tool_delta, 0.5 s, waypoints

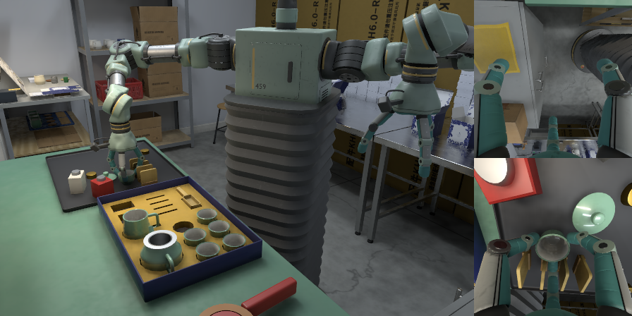R -369 515 1125, 0 100 0, -16 0 99, 51, tips 0 -33 146, 29 17 147, -29 17 146. L 343 275 703, 0 100 0, -88 0 47, 142, tips 0 82 147, 71 -41 147, -71 -41 147. Base. Camera 1456, 0 38 93, 100 0 0

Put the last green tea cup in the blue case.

R500500500500500501482t500512497i486492495m514492495 L500499500 B500500500
